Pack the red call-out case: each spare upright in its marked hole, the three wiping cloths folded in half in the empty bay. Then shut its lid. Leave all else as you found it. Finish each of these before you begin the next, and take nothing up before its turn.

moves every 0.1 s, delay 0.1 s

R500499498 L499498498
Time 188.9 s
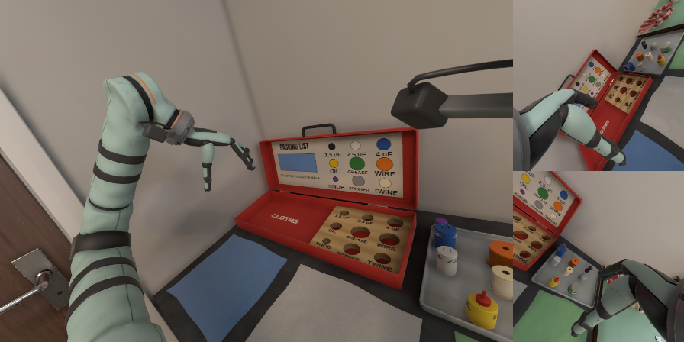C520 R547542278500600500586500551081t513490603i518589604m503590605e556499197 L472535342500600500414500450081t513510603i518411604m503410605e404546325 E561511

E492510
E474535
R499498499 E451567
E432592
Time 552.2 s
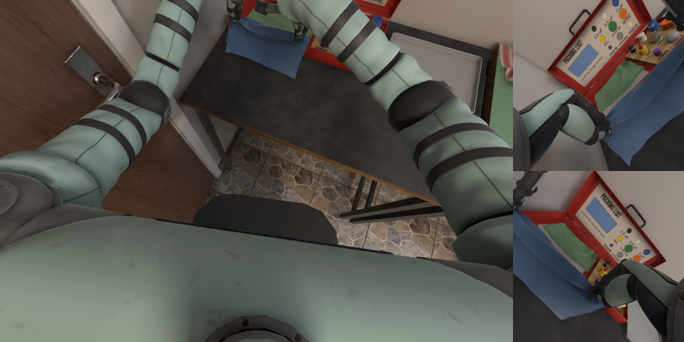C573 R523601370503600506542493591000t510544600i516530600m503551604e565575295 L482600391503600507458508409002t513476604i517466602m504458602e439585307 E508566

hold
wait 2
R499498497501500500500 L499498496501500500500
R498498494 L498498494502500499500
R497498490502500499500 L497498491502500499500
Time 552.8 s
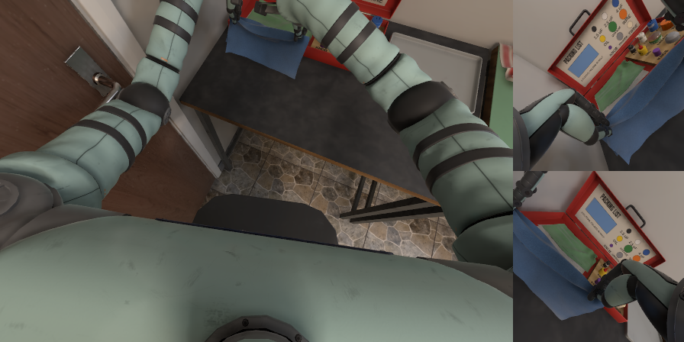C573 R523601370503600507542492591000t510544600i516530600m503551604e565575294 L482601390503600508458508410002t513476604i517466602m504458602e439586306 E508566

R496498488502500499500 L496498488502500499500
R495499485502500499500 L495497485503500499500
R494498483503500499500e502506496 L493498483503500499500
R493498482504500498500e501506496 L492498482503500498500
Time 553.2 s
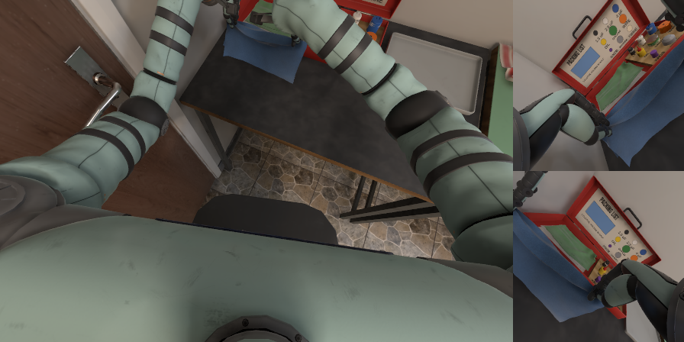C573 R521600364504599511542489590000t510544600i516530600m503551604e566578293 L480600385505599512458513410001t512475604i517466602m504458602e436591303 E508566

R492498481504500498500e499509495 L493498482503500498500
R492498481503500498500e497511495 L493499481503500499500
R493498481503500498500e497511495 L492498481504500499500
R493499481503501498500e496511494 L492498481504500498500
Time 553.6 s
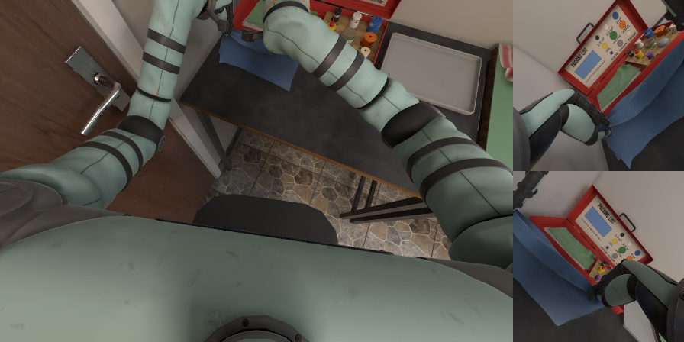C573 R518600357507598516541482589000t510544600i516530600m503551604e566582290 L476600378507598517459519411001t512475604i517466602m504457602e431598296 E508566

R493499481504501498500 L493498481503500498500
R492498481504500498500 L493498481503500498500
R493498481503500499500 L493499481503500498500
R493499482503500499500 L493499482503500499500
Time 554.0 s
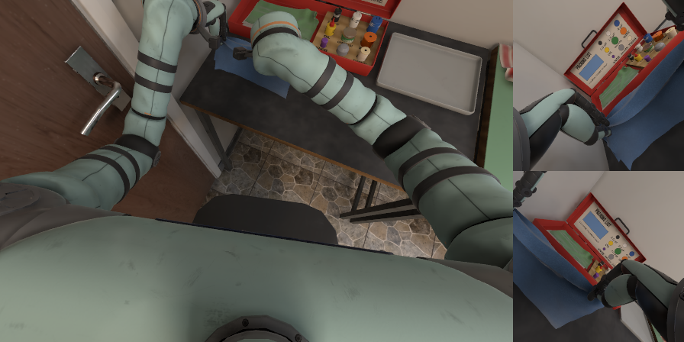C572 R514600349510597522541476588000t510544600i516530600m503551604e564588287 L473600370511597523460526412002t512475604i517465603m504457602e427604289 E508566

R494498483503500498500 L494498484503500499500
R494498485503500498500 L495498485503500499500
R495499487502500499500 L495498487502500499500
R497499491502500499500e498502498 L497498491501501499500
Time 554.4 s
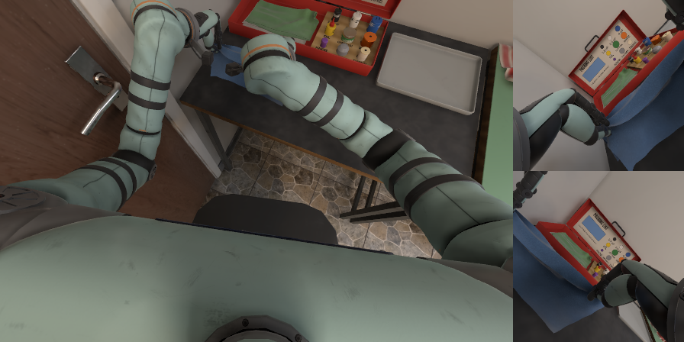C572 R511600343512596527540471587000t510544600i516530600m503551604e560593284 L470599363512595528460530413002t512475604i517465603m504457602e424608283 E508566

R498499494 L498499494501501499500
R500499496 L500499497501500500500
hold
R501498499
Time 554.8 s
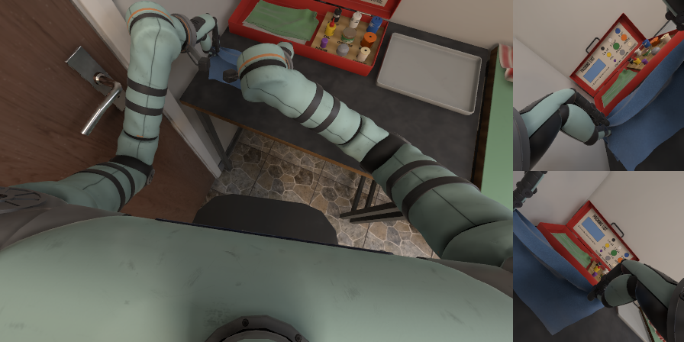C572 R511600341513595528540469586000t510544600i516530600m503551604e560595282 L469600362513595529460532414002t512475604i517465603m504457602e422609280 E508566

hold
hold
hold
hold
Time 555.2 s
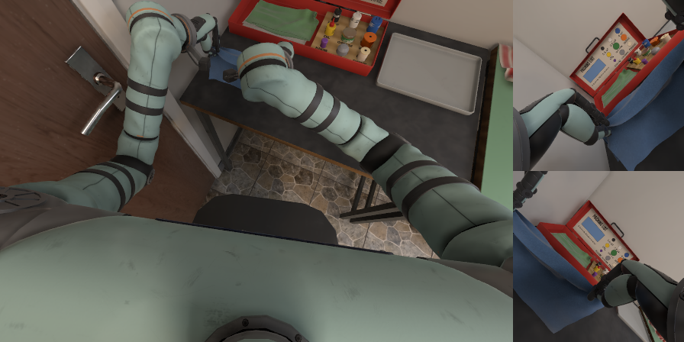C572 R511600341513595528540469586000t510544600i516530600m503551604e559595282 L469600362513595529460532414002t512475604i517465603m504457602e422609280 E508566

hold
hold
R501500500 L501500500
R502502501 L502501501
R503504503499500500500 L502504503499500501500
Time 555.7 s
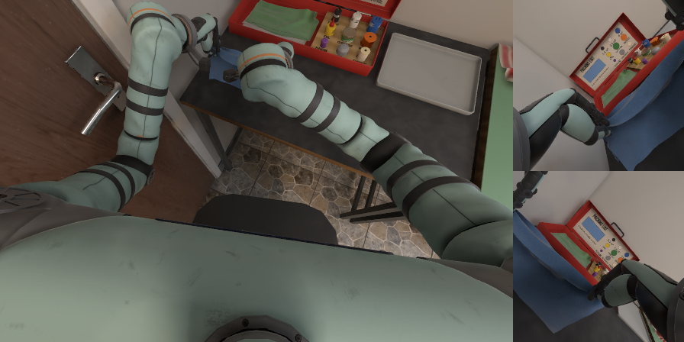C572 R511600341513595528540469586000t510544600i516530600m503551604e560595283 L470600362513595529460532414002t512475604i517465603m504457602e422609280 E508566

R503505504 L503506504498500501500
R504507506498500501500 L504508506
R505509508 L504509508499500501500
R505510509498500502500 L505510509498500501500
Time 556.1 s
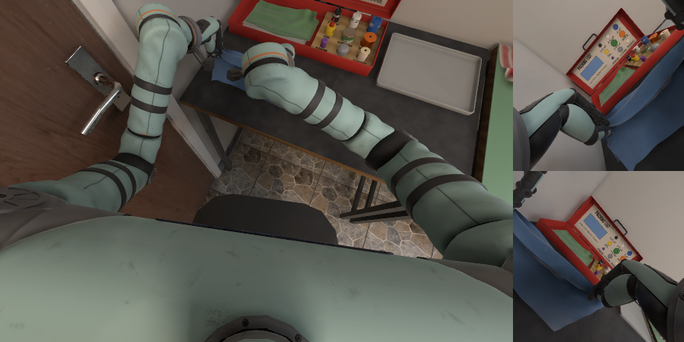C572 R512604344512596525540472587000t510544600i516530600m503551604e562593283 L471604365512596527460529413002t512475604i517465603m504457602e423609281 E508566

R506511511497500502500e510489507 L506511510497500501500
R507511512497500501500e510488508 L506511512497500501500
R507511513498500501500 L507510513498500501500
R508511514498500502500 L507511513498500502500
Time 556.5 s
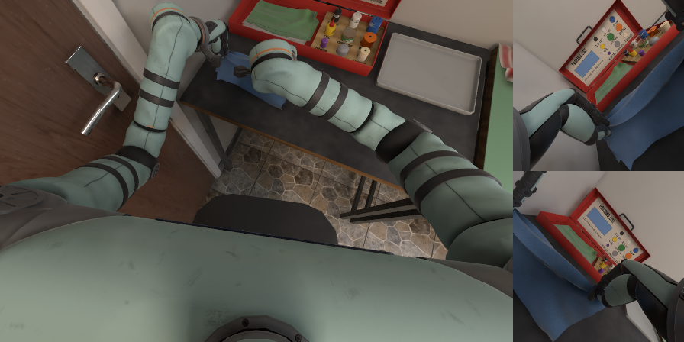C572 R515610349511597521541476588000t510544600i516530600m503551604e566590286 L473610370511597522459525412002t512475604i517465603m504457602e425608284 E508566

R507510513497499502500 L508510513498500502500
R507511513497500502500 L507511513497500501500
R507512513498500502500 L507511513497500501500
R507512513498500501500 L507511513498500501500
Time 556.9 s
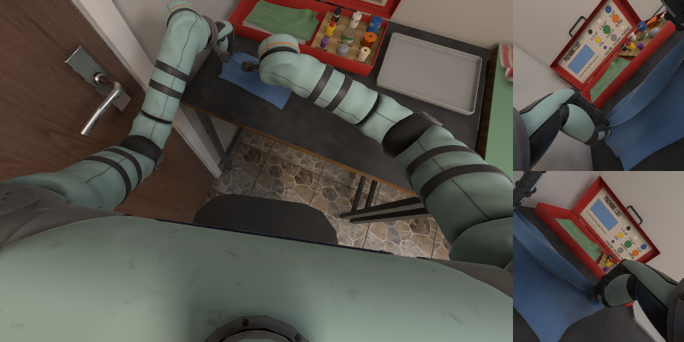C572 R517616356508598517542481589000t510544600i516530600m503551604e568586288 L476616376508598518459520411001t512475604i517465603m504457602e428605288 E508566

R507511513497500501500 L506511513498500501500
R507511513497500502500 L506511513498500502500
R507512513498500502500 L507512512498500502500
R507512513498500502500 L507512512497500501500
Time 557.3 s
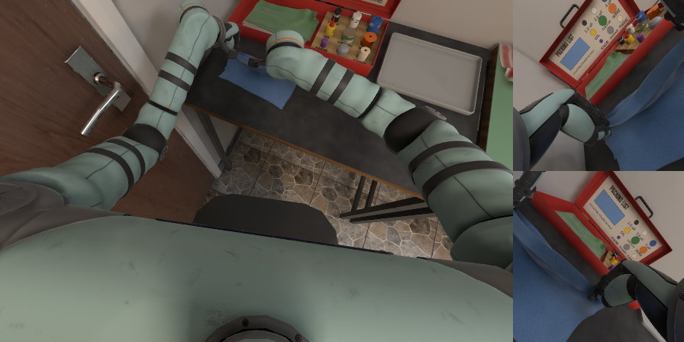C573 R520622362506599513542486590000t510544600i516530600m503551605e568584289 L479622382506599514458515410001t512475604i517465602m504457602e432602293 E508566

R507511512497499501500 L507511513497500501500
R506511512498499501500e496492505 L506510512498499501500
R506511512498500502500 L506510511498500501500
R506509510498500501500 L506509510498500501500
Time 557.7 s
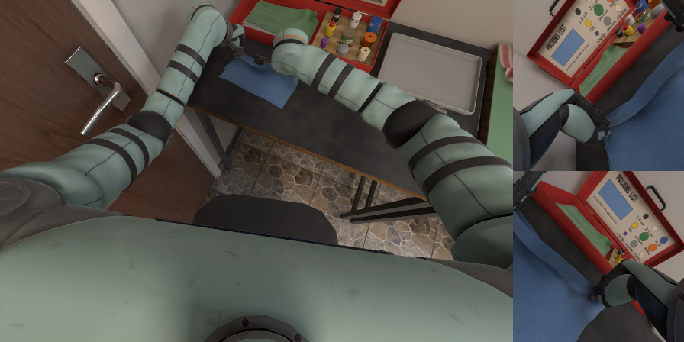C572 R523628368504600509542490590000t510544600i516530600m503551605e567582291 L482628388504599509458510410001t512475604i517466602m504457602e436597298 E508566

R505508508498500501500 L505508509499500501500
R504506507 L504506508499500501500
R504505506499500501500 L503504506499500501500
R503503504 L502503503
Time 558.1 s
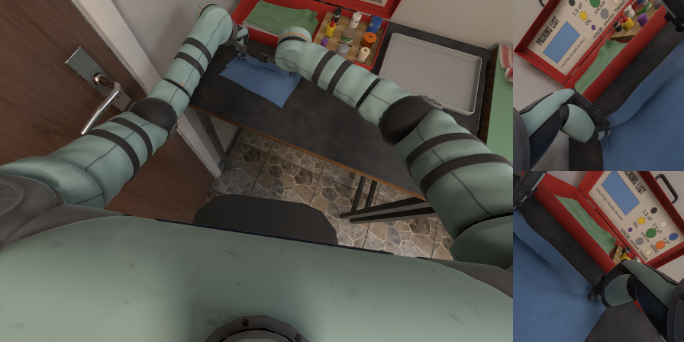C572 R525632372503600506542494591000t510544600i516530600m503551605e564580292 L484632393503600506458507410001t512475604i517466602m504457602e441592302 E508566

R501501502 L501501502
hold
hold
hold
Rt506514492i499493496m500493497 Lt504472488i498512493m499500500
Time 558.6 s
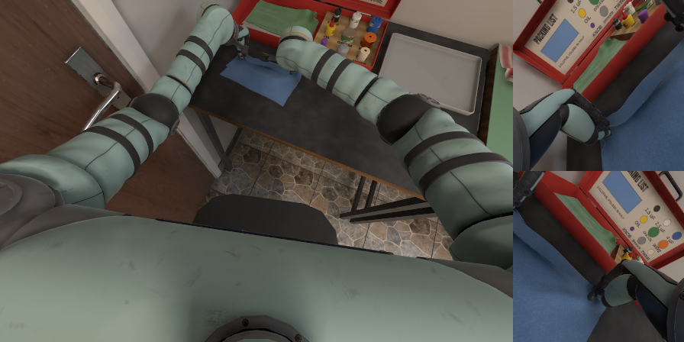C572 R526633373502600505542494591000t510544600i516530600m503551605e563580292 L484633394503600506458507410001t512475604i517466602m504457602e442590303 E508566

R501499499t504495501i501511504m500504500 L501498499t502489496i500494501m500489503
Rt503472505i502531506m500515501 Lt501510501i501476504m500477504
Rt502464505i502535505m501518501 Lt502519502i501470503m500475503
R500498499t504467504i501528503m500515500 Lt501521502i500475501m500482501
Rt501483500i499516499 Lt500511500i499479498m500491499
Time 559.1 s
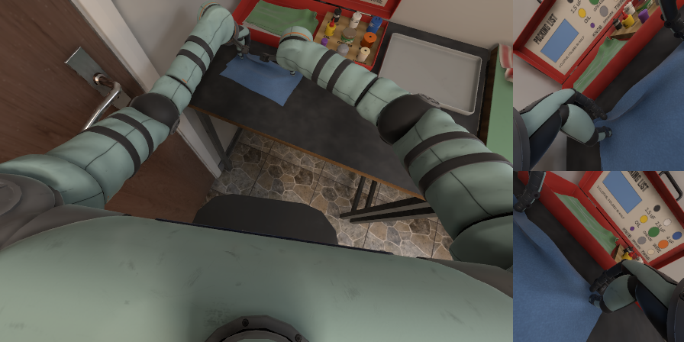C572 R526634373502600505542494591022t511524604i518554606m503564606e563580292 L484633394503600506458507409027t512481605i518446606m503437606e442590304 E508566

Rt501494500i499508499m500502500 Li499490498m500498499
Li500497500
hold
hold
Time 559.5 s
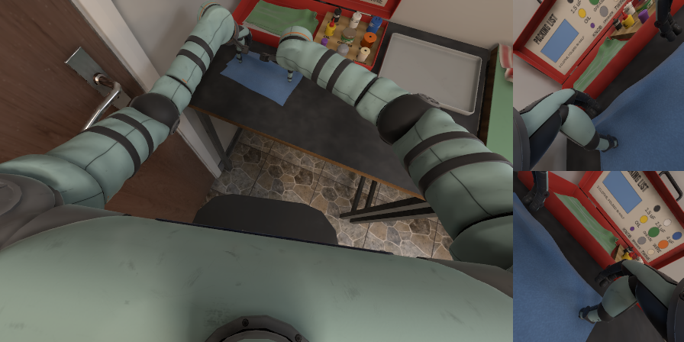C572 R526633374502600505542494591050t513508605i518570605m503571606e563580292 L485633394503600506458507410051t513492605i517428605m503429605e442590304 E508566

R501498499 L500498499
R501498500
R501498500 L501498500
R501498501 L501498501
R502498501 L501498501
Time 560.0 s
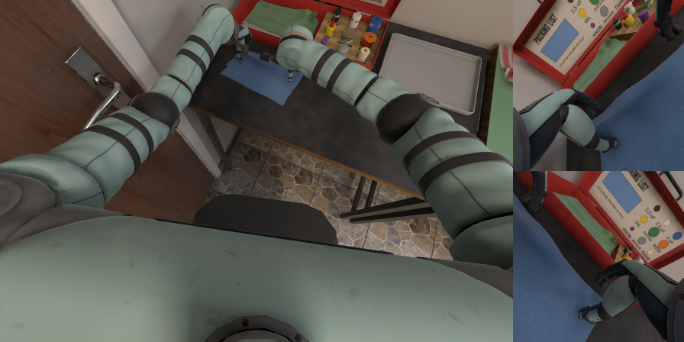C572 R526633374502600505542494591050t513508605i518571605m503570606e563580292 L485633395503600506458507409051t513492605i518429606m503429605e443589304 E508566

R501498501 L501498500
R501498501 L501498500
R502498501 L501498500
R502498501 L502497500
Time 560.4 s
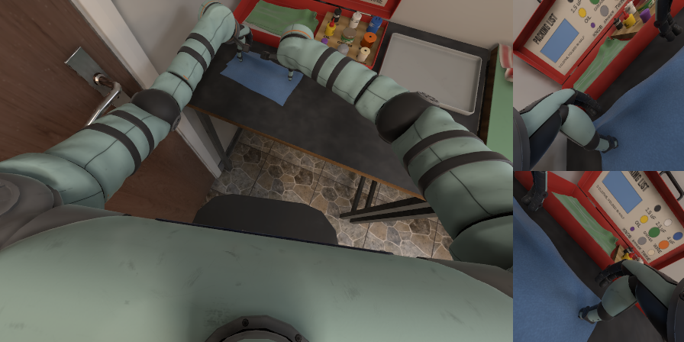C572 R526634375502600505542494591050t513508605i518571605m503570606e562579293 L485633396503600506458507410051t513492605i518429606m503429605e444588305 E508566

R501497501 L502497501
R501498501 L501498501
R502498501 L500498500
R502498501 L501498500
